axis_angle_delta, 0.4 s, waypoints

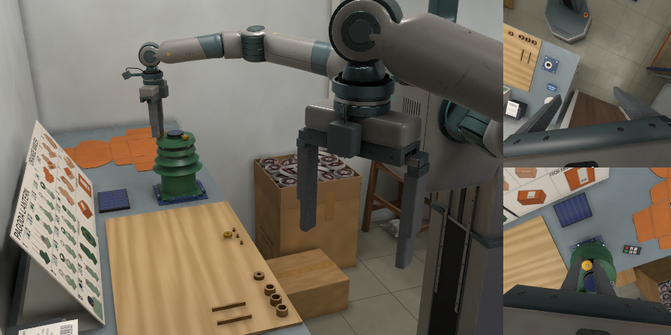R 621 -683 231, 0 0 -100, -46 -89 0, 28. L 478 477 438, 0 0 -100, -54 84 0, 128. Base. Camera 748 1001 770, -24 -90 -38, -96 27 -2

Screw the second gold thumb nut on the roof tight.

right position: 0.0 0.5 -0.1; rotation: 0.00 0.00 1.00 55.3
left position: 0.0 0.0 0.0; rotation: -0.92 0.39 0.01 0.1
base: 0.0 0.0 0.0
